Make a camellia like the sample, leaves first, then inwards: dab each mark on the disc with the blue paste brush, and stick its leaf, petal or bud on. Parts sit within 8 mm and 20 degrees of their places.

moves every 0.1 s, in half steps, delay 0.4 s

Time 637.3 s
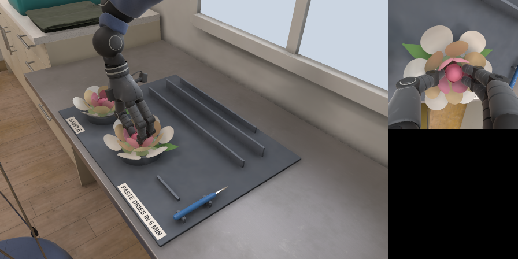C537 R463638431521597486569475432037t500470677i515529678m485530678e522496397

hold
Rt500501499
hold
hold
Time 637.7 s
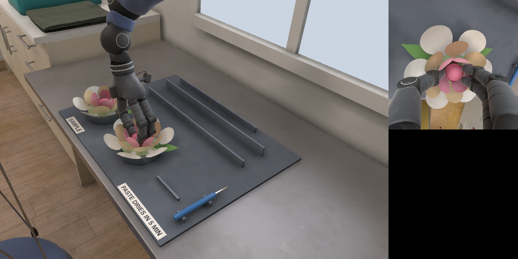C537 R463638431515597480569475432037t500470678i515529678m485530678e522495397

hold
R496498500t500502499i500497500m500496500
R494498502497500497500t500503499i500499500m500498500
R494498502498498496500t500503500i500499500
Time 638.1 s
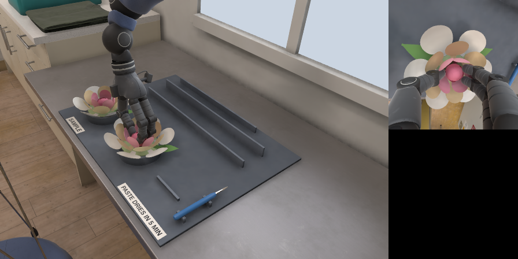C537 R463638431515597479569475432037t500470677i515529678m485530678e522495397

R496498502502498499500t500503500i500499500m500499500
R497498497505500502500t500503500
R498498496506500504500i500498500m500498500
R498498496508500503500t500499500i500499500
R499498498508500503500t500498500m500498500
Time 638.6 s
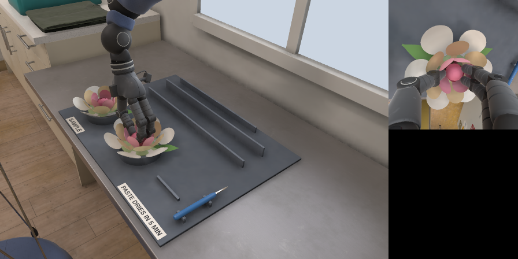C537 R463638432516596478569473433033t500472676i515527678m485528678e522495400

R498498501508500503500
R498496501508500503500
hold
hold
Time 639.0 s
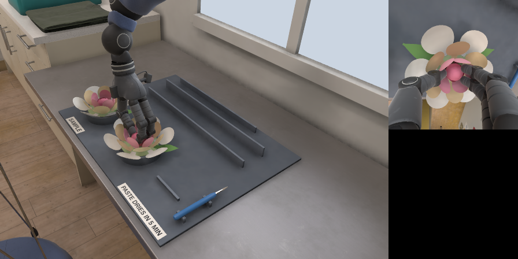C537 R463638431514597481570477432031t500474676i515526678m485527678e523495393

R497498499
hold
Rt500501500
hold
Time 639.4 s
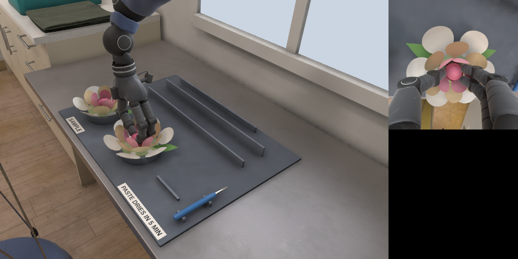C537 R463638431512598486570482431032t500472677i515526678m485526678e523494387

hold
R497496499
R497492499
R497488499
R497482499
R497474499e504480490
R497464499t500496500i500504500m500504500
